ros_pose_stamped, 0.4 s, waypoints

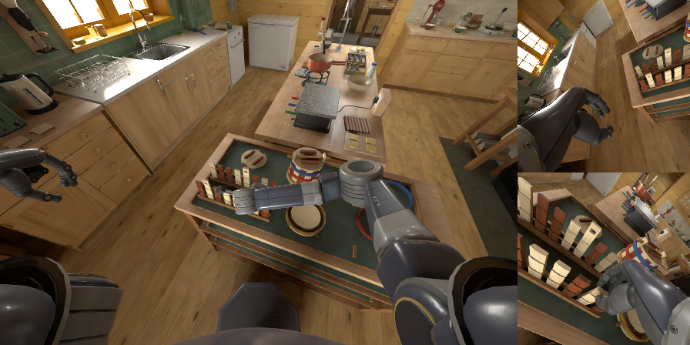R 461 14 132, 0 0 -100, 94 -34 0, 12, tips 15 33 125, 24 60 125, 6 60 125, -10 40 66, -21 39 59. L 313 435 453, 0 0 -100, -100 0 0, 23, tips 15 -28 124, 24 -66 125, 6 -65 125, -10 -40 66, -21 -39 59. Base. Head 0 52. Camera 109 2 771, 62 0 -78, 0 -100 0
right_pose: {position: {x: 0.4613, y: 0.0141, z: 0.1318}, orientation: {x: 0.818, y: 0.575, z: 0.000, w: 0.002}}
right_gripper: {position: 0.0116}
right_thumb: {thumb_x: 0.0152, thumb_y: 0.0335, thumb_z: 0.1245}
right_index: {index_x: 0.0238, index_y: 0.0601, index_z: 0.1255}
right_middle: {middle_x: 0.0063, middle_y: 0.0600, middle_z: 0.1254}
right_ring: {ring_x: -0.0098, ring_y: 0.0398, ring_z: 0.0658}
right_little: {little_x: -0.0209, little_y: 0.0387, little_z: 0.0592}
left_pose: {position: {x: 0.3130, y: 0.4346, z: 0.4529}, orientation: {x: 0.707, y: -0.707, z: 0.000, w: 0.002}}
left_gripper: {position: 0.0229}
left_thumb: {thumb_x: 0.0150, thumb_y: -0.0277, thumb_z: 0.1245}
left_index: {index_x: 0.0237, index_y: -0.0660, index_z: 0.1253}
left_middle: {middle_x: 0.0060, middle_y: -0.0654, middle_z: 0.1250}
left_ring: {ring_x: -0.0098, ring_y: -0.0397, ring_z: 0.0658}
left_little: {little_x: -0.0209, little_y: -0.0388, little_z: 0.0595}
base: {forward: 0.0000, left: 0.0000, turn_left: 0.000}
head: {pan: 0.002, tilt: 0.900}

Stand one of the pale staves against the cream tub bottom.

right_pose: {position: {x: 0.4613, y: 0.0141, z: 0.1318}, orientation: {x: 0.818, y: 0.576, z: 0.002, w: 0.002}}
right_gripper: {position: 0.0000}
right_thumb: {thumb_x: 0.0152, thumb_y: 0.0371, thumb_z: 0.1238}
right_index: {index_x: 0.0239, index_y: 0.0564, index_z: 0.1247}
right_middle: {middle_x: 0.0063, middle_y: 0.0562, middle_z: 0.1247}
right_ring: {ring_x: -0.0099, ring_y: 0.0398, ring_z: 0.0658}
right_little: {little_x: -0.0206, little_y: 0.0387, little_z: 0.0589}
left_pose: {position: {x: 0.3128, y: 0.4344, z: 0.4537}, orientation: {x: 0.707, y: -0.707, z: 0.000, w: 0.001}}
left_gripper: {position: 0.0226}
left_thumb: {thumb_x: 0.0151, thumb_y: -0.0279, thumb_z: 0.1245}
left_index: {index_x: 0.0229, index_y: -0.0656, index_z: 0.1255}
left_middle: {middle_x: 0.0060, middle_y: -0.0656, middle_z: 0.1255}
left_ring: {ring_x: -0.0099, ring_y: -0.0398, ring_z: 0.0658}
left_little: {little_x: -0.0214, little_y: -0.0388, little_z: 0.0601}
base: {forward: 0.0003, left: 0.0003, turn_left: 0.001}
